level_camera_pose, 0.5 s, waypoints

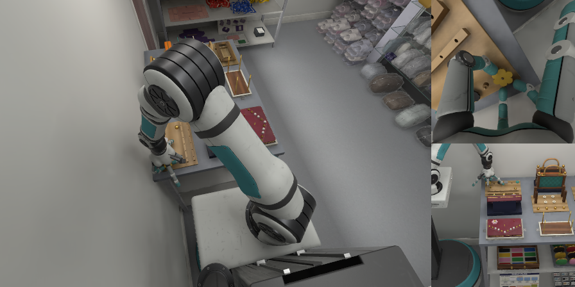R -219 808 353, 0 100 0, -97 0 -23, 40, tips 0 -28 133, 112 -36 130, 16 22 132, -17 23 132, -112 -37 130. Base. Head -12 60. Camera 824, 0 87 50, 100 0 0
R445702338500600500403500477040t500500500i500500500m500500500r500500500l500500500 B500500500 E500500

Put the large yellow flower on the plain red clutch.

R445702338500600500403500477028t500507500i501500499m496495500r504495500
